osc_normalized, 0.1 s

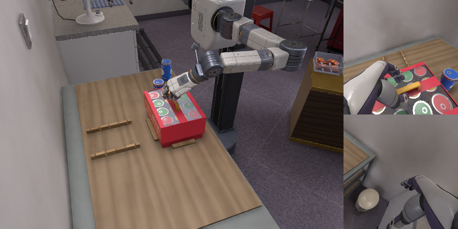R 480 -288 1133, 0 0 -100, 100 0 0, 96, tips 15 -12 123, 21 106 124, 4 106 125, -13 107 122, -28 104 102. L 437 444 1004, 1 -44 -90, -100 -1 -1, 33, tips 14 -23 124, 23 -71 125, 6 -71 125, -10 -40 65, -22 -40 58. Camera 736 1254 1649, -26 -71 -66, -94 34 0

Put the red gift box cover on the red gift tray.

[0.000, 0.000, 0.000, 0.000, 0.000, 0.000, -1.00, 0.000, 0.000, 0.000, 0.000, 0.000, 0.000, 0.000, 0.000, 0.000, 0.000, 0.000, 0.000, 0.000, 0.000, 0.000, -0.005, 0.023, 0.129, 0.000, 0.000, 0.000, 0.30, 0.000, 0.000, 0.000, 0.000, 0.000, 0.000, 0.000, 0.000, 0.000, 0.000, 0.000, 0.000, 0.000, 0.000, 0.000]
